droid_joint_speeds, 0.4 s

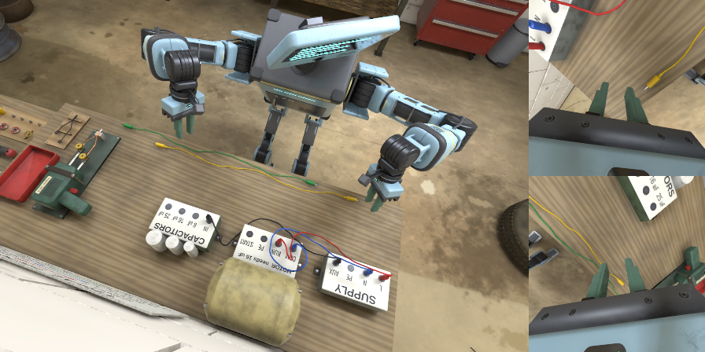R joints 155 46 -86 94 -80 104 -17, 541 -264 1102, 29 -3 -96, 88 -38 28, 29. L joints 151 60 -94 106 -87 98 -18, 528 346 1016, 28 9 -96, -84 -45 -29, 29. Torso joints 301. Base. Camera 956 83 1777, -46 -9 -88, -32 95 7

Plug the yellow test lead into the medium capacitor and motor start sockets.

[-0.03, 0.35, -0.28, 0.10, -0.23, 0.39, -1.05, 0.74, 0.02, -0.33, -0.10, 0.08, 0.16, 0.48, -0.28, 0.74, -0.002, 0.000, 0.000, 0.000]
